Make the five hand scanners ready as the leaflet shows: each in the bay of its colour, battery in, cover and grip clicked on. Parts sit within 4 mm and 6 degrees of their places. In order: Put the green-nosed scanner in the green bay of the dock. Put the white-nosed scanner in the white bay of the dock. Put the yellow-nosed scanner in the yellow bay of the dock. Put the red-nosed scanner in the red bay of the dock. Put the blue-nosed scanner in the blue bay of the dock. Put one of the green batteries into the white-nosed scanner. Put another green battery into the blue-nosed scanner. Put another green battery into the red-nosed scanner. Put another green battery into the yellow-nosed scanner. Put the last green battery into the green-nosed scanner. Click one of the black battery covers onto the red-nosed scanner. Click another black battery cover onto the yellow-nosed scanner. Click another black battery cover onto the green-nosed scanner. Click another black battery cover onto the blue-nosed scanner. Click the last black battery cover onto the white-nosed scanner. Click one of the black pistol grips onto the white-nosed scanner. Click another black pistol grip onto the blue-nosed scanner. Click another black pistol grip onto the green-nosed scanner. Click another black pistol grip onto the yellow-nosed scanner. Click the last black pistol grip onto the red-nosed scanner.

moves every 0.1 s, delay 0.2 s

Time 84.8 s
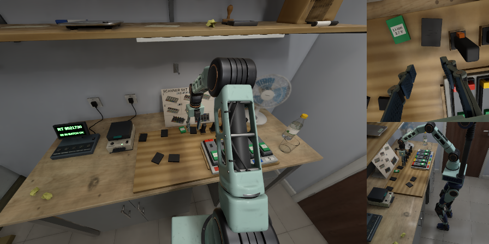C541 R514645403501600500595499531056e525530328

R472519525500498500500
R478515519
R488508510
hold
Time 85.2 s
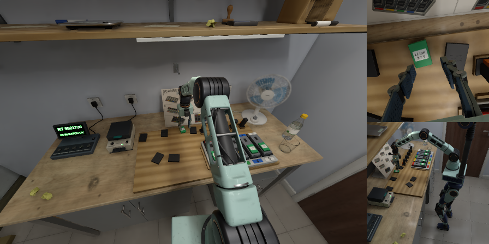C541 R499654415501600499594500534056e518546338

hold
hold
R501506501
R501512501
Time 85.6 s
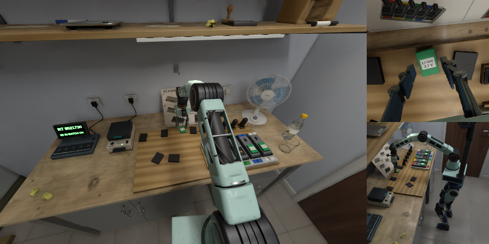C541 R496656417500600500594500534056e516550340

R501512500
R500507500
R500503500
hold
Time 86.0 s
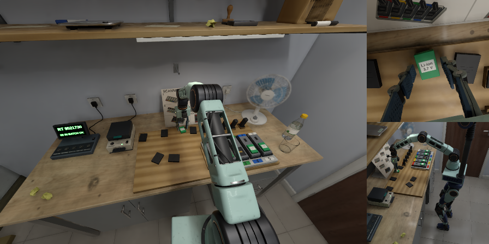C541 R497660417500600500594500534056e516552341

hold
R500500500501500500474
hold
hold
